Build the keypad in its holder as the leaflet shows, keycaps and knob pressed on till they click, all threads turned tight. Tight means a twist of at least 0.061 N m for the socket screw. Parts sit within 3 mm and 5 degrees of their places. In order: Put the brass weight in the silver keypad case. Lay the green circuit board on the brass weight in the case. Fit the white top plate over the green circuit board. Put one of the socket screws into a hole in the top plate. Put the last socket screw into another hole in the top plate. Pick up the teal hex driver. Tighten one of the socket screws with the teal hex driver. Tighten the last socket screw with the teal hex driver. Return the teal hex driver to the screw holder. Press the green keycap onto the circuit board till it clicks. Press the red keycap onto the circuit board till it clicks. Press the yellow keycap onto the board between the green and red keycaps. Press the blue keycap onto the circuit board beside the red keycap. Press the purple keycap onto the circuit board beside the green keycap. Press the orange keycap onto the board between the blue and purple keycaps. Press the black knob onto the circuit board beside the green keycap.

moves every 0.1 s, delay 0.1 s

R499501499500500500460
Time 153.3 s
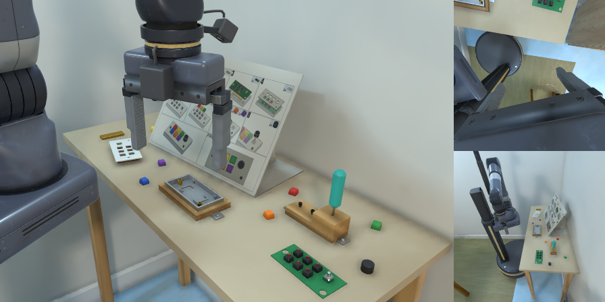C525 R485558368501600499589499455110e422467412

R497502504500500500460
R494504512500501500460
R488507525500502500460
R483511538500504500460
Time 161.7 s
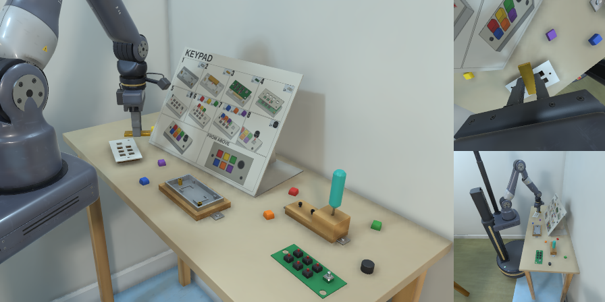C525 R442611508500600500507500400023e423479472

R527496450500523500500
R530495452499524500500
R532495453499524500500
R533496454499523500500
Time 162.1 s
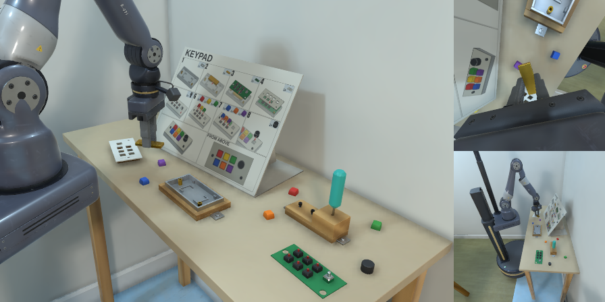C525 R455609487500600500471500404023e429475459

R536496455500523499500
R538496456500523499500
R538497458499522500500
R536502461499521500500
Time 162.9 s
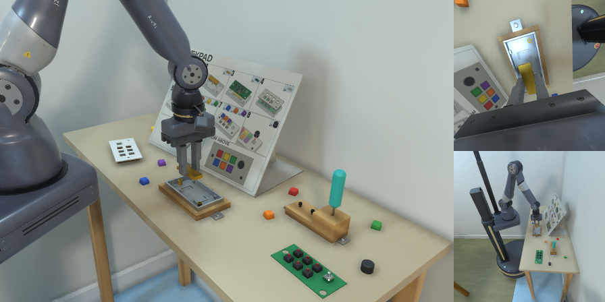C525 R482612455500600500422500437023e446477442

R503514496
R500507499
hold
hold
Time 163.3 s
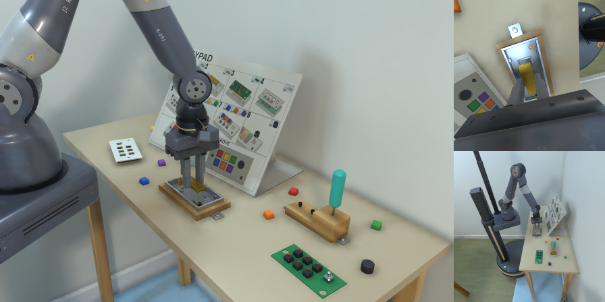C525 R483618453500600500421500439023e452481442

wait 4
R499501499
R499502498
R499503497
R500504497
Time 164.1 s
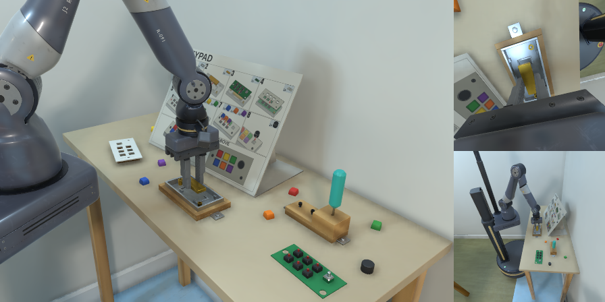C525 R483618453500600500421500439023e453481443

R500504498
R500504499
R499505499
R499505499
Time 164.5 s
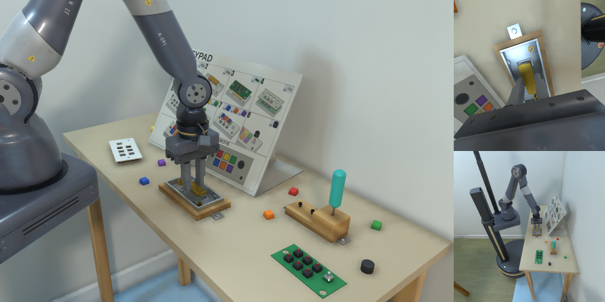C525 R484620453500600500421500439023e454483443

R499505499
R500505499
R500505499
R499504499
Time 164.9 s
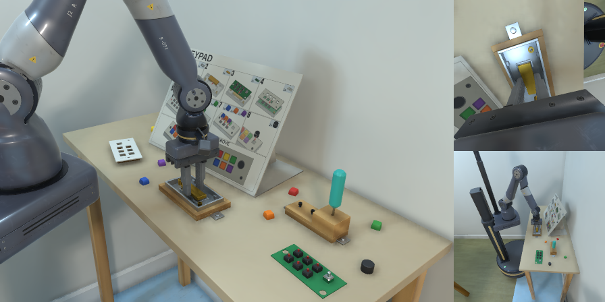C525 R484622453500600500421500439023e456484443

R499500499
hold
hold
hold
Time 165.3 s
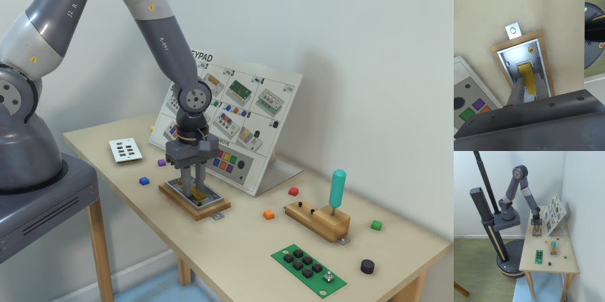C525 R483622453500600500421500439023e456484443

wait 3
R499499500
R499498500
hold
hold
R500501499
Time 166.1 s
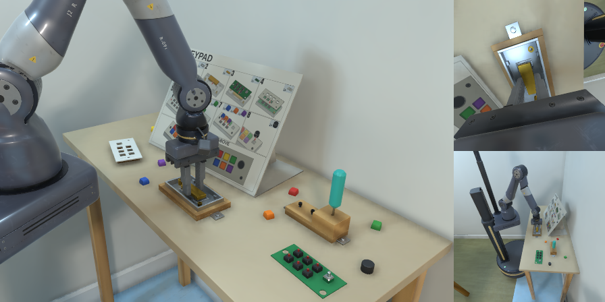C525 R483622453500600500421500439023e456484443

R500502499
R500503499
R499504499
R499504499
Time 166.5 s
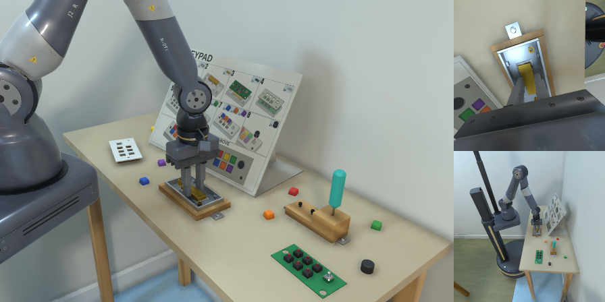C525 R484623453500600500421500439023e457485444

R499504499
R499500499
hold
hold
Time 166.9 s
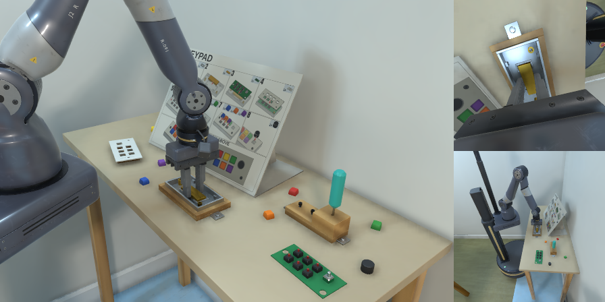C525 R483623453500600500421500439023e457485444

hold
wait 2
R500500499500499500510
R500500499500499500507
hold
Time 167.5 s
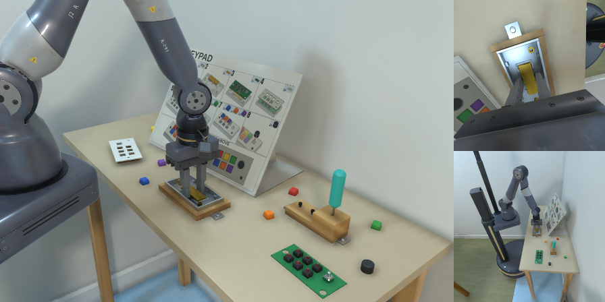C525 R483623453500600500421500438031e457485444

hold
R499499500
R500494499
R502486497
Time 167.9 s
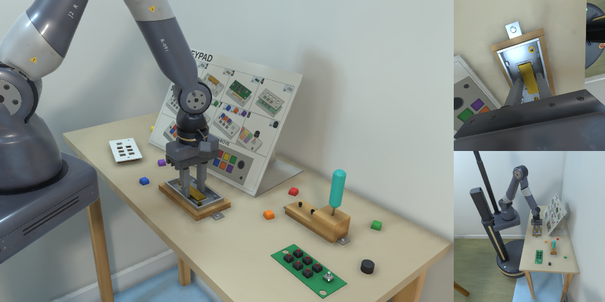C525 R483623453500600500421500438030e457485444

R506476492
R513471484
R523475474500501500500
R531482466500501500524
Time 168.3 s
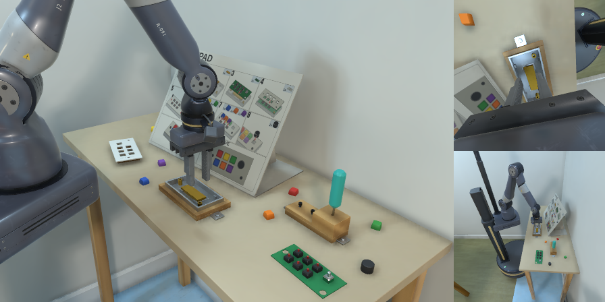C525 R488612448500600500421500438030e451479439

R536489461500501500500
R538495458500501500500
R539497458
R538497458500501499500
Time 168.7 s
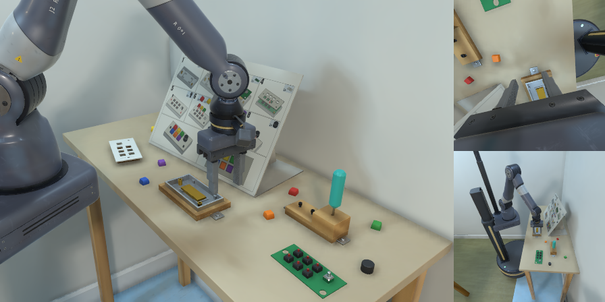C525 R504608431500600500420500440054e453480429

R538497458
R538497458
R538497459499501500500
R538499459
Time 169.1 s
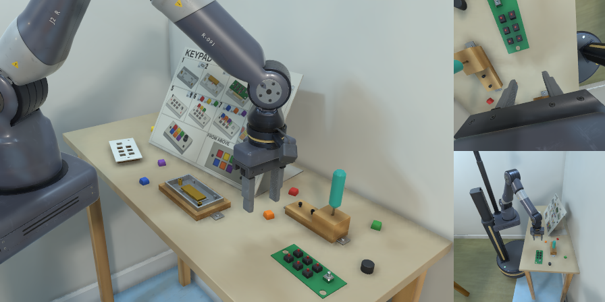C525 R521606413500600501420500440054e461486420

R536502460500501500500
R532508464
R524517473
R515523483
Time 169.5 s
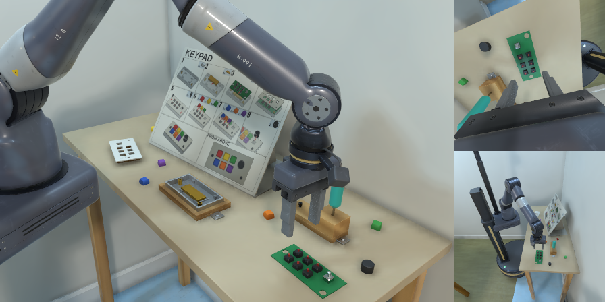C525 R536608397499600501419500442054e470496411

R507520492
R502513497
R499505499
hold
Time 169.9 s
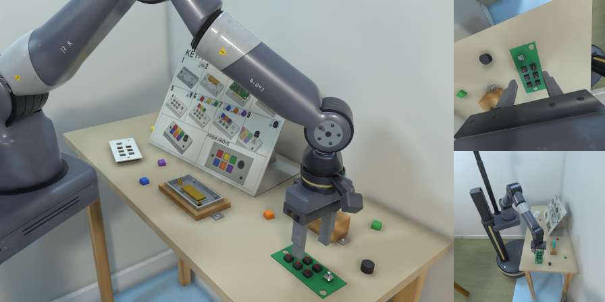C525 R539615394500600500419500441054e475504408

hold
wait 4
R499501500
R498501500
hold
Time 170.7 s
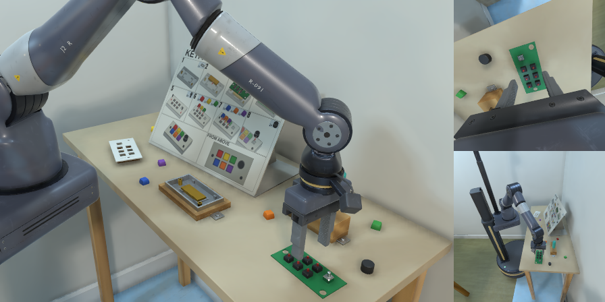C525 R539615394500600500419500441054e475504408

hold
R499506499
R498512499
R498518499
R498520499
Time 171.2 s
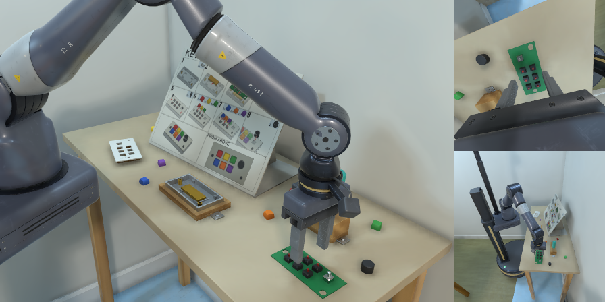C525 R538618394500600500419500441054e476505408

R498516500
R499509500
R499504500
R499502499
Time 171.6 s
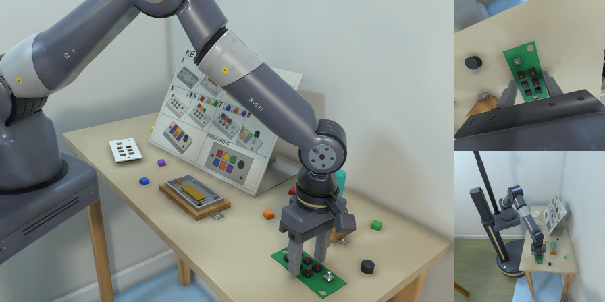C525 R538624394500600500419500442054e478508408

hold
R499500499500501499492
hold
R499500500500500500500
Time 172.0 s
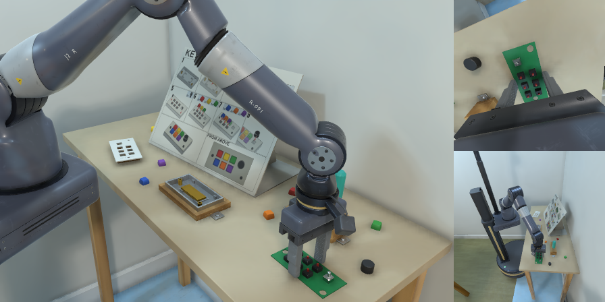C525 R538625394500600500419500442051e478509407

hold
hold
R499500499500500500487
hold
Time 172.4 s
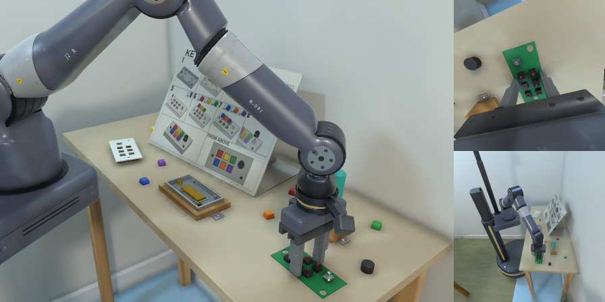C525 R538625394500600500419500442046e478509408

hold
hold
R499500500500500500494
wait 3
R498494500
R496486502
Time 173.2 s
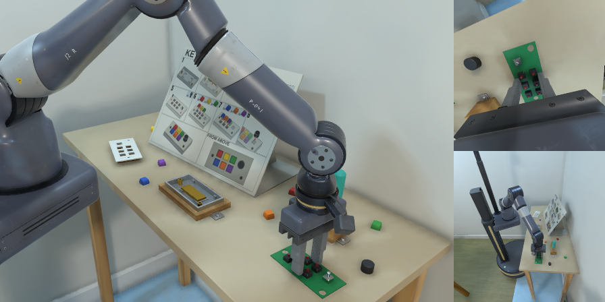C525 R538624394500600500419500442037e478509408

R490476509
R483471518
R474475528500499500500
R466484535
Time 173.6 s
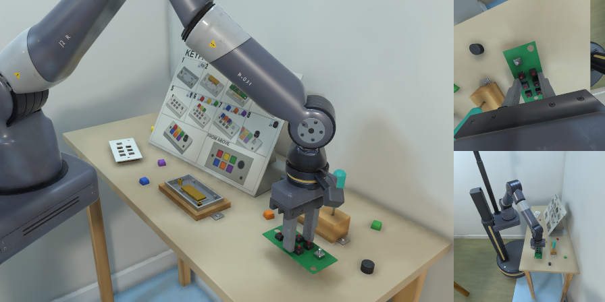C525 R533614400501600500419500442037e473500411

R462490538
R461493539
R462494540501499500500
R462494540
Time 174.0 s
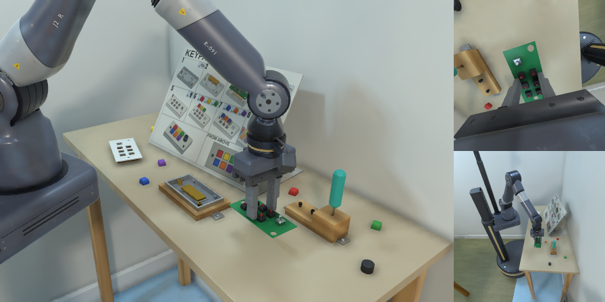C525 R517610417501600500419500441037e463488420

R461495540500499501500
R461495540500499501500
R461495540
R462496539501499500500
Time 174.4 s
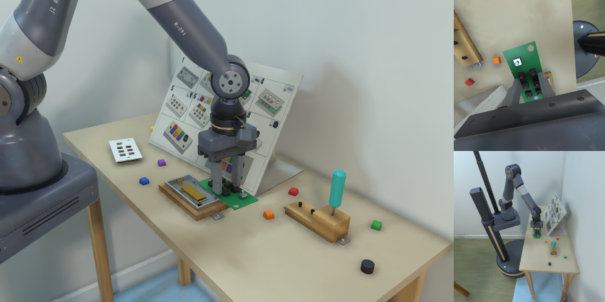C525 R500608435500600500420500440037e454480429

R465501537
R469508532
R477517523
R485523514
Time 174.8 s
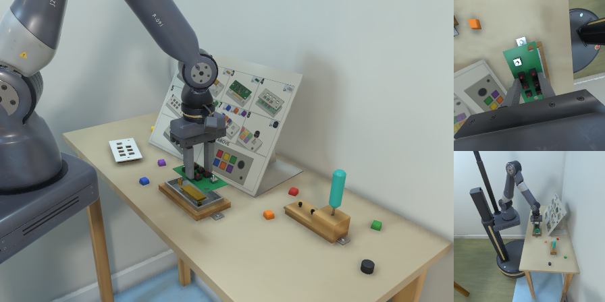C525 R486609450500600500421500439037e446477438

R492521507
R497514501
R500507499
hold
